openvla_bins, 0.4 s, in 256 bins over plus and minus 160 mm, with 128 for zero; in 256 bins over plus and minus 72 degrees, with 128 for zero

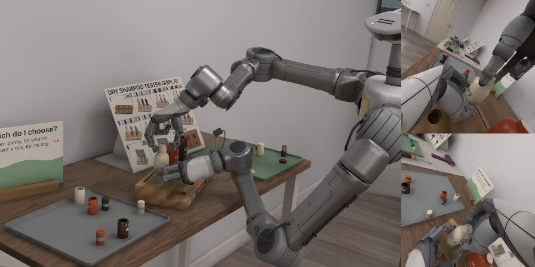R -108 41 1585, -7 96 28, -100 -6 -4, 35, tips 14 25 134, 26 77 135, 7 77 135, -11 43 71. L -112 114 1603, -86 18 47, 43 -23 87, 38, tips 14 -23 134, 26 -77 135, 7 -78 135, -11 -46 60. Base. Camera 1497, 7 -96 -28

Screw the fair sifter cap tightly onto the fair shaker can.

128 127 129 134 56 107 87 128 128 128 128 128 128 128 128 128 128 128 128 128 128 128 128 128 128 57 128 128 128 128 128 128 128 128 128 128 128 128 128 128 128
